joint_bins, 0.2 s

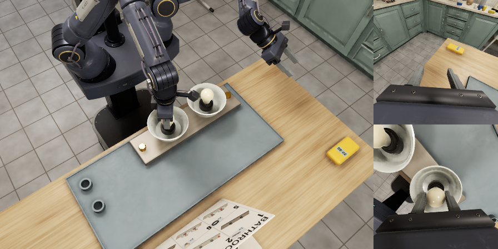R joints -63 59 -70 92 37 67 117, 476 -68 130, 0 0 -100, 80 -60 0, 46. L joints 66 52 82 108 -126 66 -101, 583 404 178, 74 38 -56, 46 -89 0, 60. Torso joints 530. Base. Camera 948 -348 1006, -41 31 -86, 59 80 1

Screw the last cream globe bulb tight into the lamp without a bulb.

125 134 120 128 136 132 163 92 128 128 128 128 128 128 128 138 128 128 128 128
